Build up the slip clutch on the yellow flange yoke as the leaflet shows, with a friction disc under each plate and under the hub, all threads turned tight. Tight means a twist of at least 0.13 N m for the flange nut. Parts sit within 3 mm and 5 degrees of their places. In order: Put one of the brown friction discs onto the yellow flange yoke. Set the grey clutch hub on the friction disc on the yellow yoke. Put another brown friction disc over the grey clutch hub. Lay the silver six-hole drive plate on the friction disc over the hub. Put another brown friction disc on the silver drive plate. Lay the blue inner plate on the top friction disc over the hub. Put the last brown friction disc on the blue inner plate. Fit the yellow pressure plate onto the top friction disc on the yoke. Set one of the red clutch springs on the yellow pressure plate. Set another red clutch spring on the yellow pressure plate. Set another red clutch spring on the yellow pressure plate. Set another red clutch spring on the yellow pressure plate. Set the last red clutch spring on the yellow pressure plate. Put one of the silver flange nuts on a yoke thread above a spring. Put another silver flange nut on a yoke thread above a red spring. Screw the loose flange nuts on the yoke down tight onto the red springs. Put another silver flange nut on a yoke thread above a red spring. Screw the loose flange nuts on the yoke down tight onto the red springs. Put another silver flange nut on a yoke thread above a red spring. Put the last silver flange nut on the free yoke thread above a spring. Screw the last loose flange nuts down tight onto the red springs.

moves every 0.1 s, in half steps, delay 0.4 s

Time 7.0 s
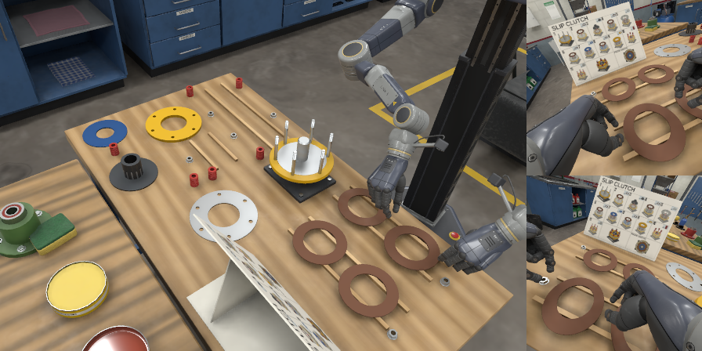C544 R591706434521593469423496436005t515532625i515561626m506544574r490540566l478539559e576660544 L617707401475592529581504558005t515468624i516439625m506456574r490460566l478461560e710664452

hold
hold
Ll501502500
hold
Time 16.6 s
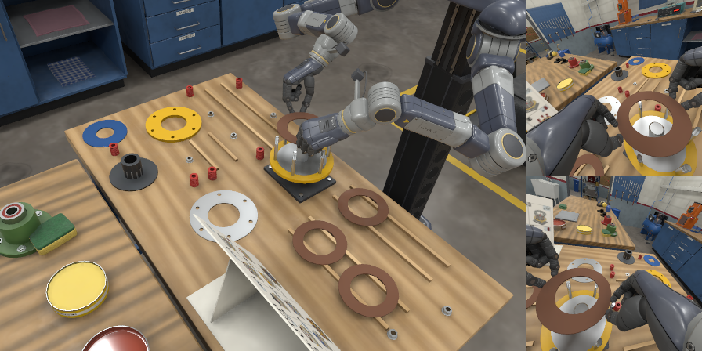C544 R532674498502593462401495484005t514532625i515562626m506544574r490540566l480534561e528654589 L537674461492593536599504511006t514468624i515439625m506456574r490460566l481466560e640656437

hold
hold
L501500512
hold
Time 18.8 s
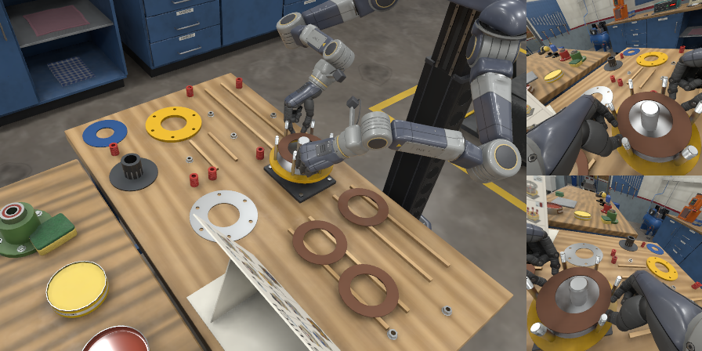C544 R533696500503593464401498485005t514532625i515562626m506544574r490540566l480534561e532664596 L538696463494593537599503510006t514468624i515439625m506456574r490460566l481466560e644668442

hold
R506498498 L501500512
R504498504 L502500504
R503496512 L504496496
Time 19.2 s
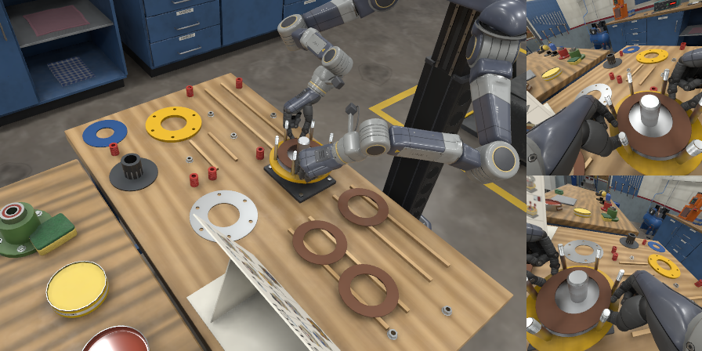C544 R533700501503593464401498485005t514532625i515562626m506544574r490540566l480534561e533666597 L538700463494593537599503510006t514468624i515439625m506456574r490460566l481466560e644669443

R501482514 L503482492
R501466512 L501466492
R501446508e486476495 L502446496
R500458504e488478493 L502458500
R502484502 L502484502
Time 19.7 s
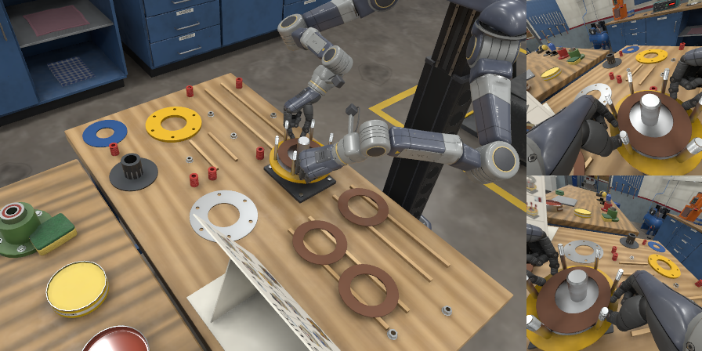C544 R533699501504593463401498484005t515532625i515561626m506544574r490540566l480534561e533666598 L539700463494593537600503509006t515468624i516439625m506456574r490460566l481466560e644669443

hold
hold
R500484504 L502484500
R500460504 L502458498
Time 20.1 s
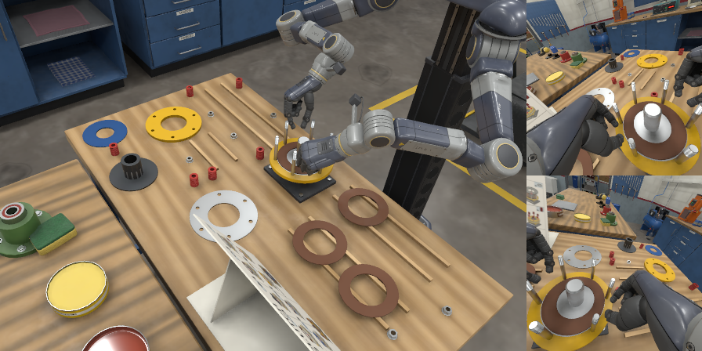C544 R533691503504593463401498484005t515532625i515561626m506544574r490540566l480534561e531663598 L539691461494593537600503509006t515468624i516439625m506456574r490460566l481466560e643666441

R500444506 L502444498
R500442506500502500500e485468487 L502440496498498500500
R500450504 L502448498
R500460502 L502460500
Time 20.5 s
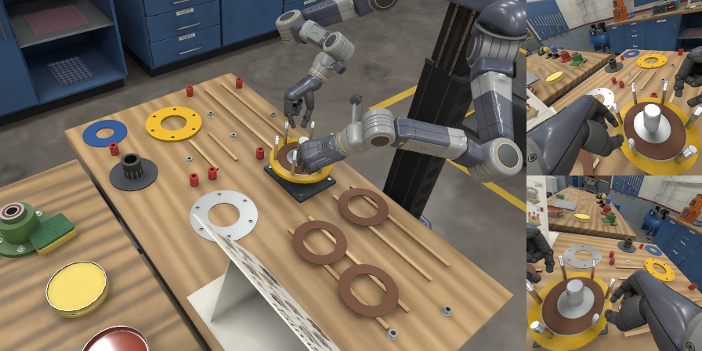C544 R533689503504593463401498484005t515532625i515561626m506544574r490540566l480534561e531662598 L539690461494593537600503509006t515468624i516439625m506456574r490460566l481466560e643665441

R502474502 L500474502
hold
hold
R500500502
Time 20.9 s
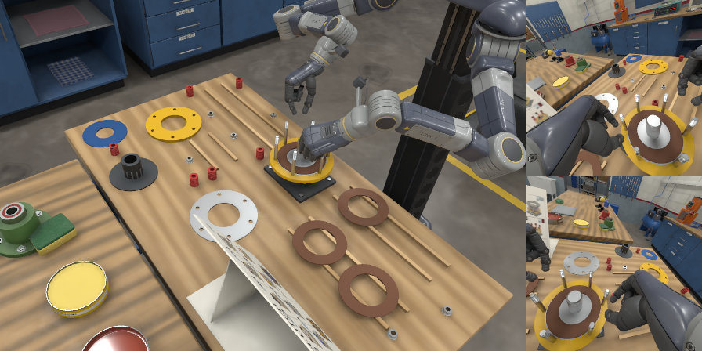C544 R533678504504593463401498485005t515532625i515561626m506544574r490540566l480534561e528657595 L539678460494593536599503510006t515468624i516439625m506456574r490460566l481466560e641659438

hold
hold
R500500502 L502500502
hold
hold
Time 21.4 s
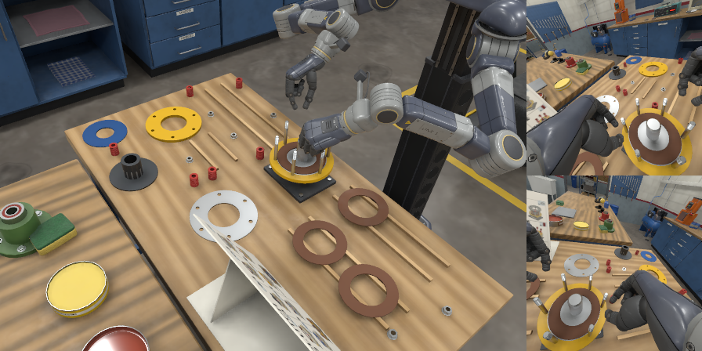C544 R533674504504593463401498485005t515532625i515561626m506544574r490540566l480534561e528655594 L539675460494593536599503510006t515468624i516439625m506456574r490460566l481466560e640658438

hold
Rt500498501i500503501m500500501
Rt500488502i500515502m499500512
Rt500473502i501528502m498516537l500501500
Rt500464499i505533499m498540547
Rt500469496i505528496m499554533l499503498
Ri507516496m502546513l499503499
Rm502526502l499503500
